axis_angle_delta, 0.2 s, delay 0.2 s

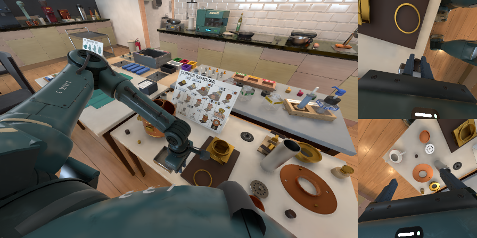R 330 -331 407, 0 0 -100, 65 76 0, 110. L 299 97 129, -2 -8 -100, -98 20 1, 17. Base. Head 22 45. Camera 105 30 604, 66 26 -70, 37 -93 0

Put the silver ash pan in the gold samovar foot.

right position: 0.0 0.0 0.0
left position: 0.1 -1.9 -1.6; rotation: 0.00 0.00 -1.00 18.2; gripper: 0.8
